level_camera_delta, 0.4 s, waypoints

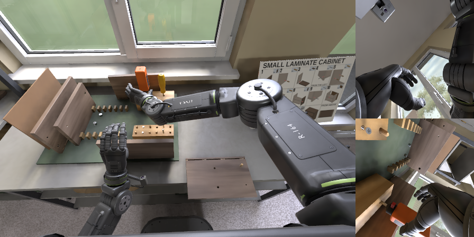R -157 439 491, 2 25 97, -100 0 2, 70, tips 13 -2 104, 18 81 105, 4 81 105, -10 82 102, -24 82 89. L -162 374 246, -4 -15 99, -13 98 14, 37, tips 12 -15 105, 18 -64 105, 3 -64 105, -10 -64 102, -23 -66 91. Base. Head -2 52. Camera 1342, 0 79 61, 100 0 0

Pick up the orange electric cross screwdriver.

R500499531500505499499t500500500i501500500m500501500r500500500l500500500 L500500500500500500499t500501500i500500500r500500500l500499500 B500500500 E499500
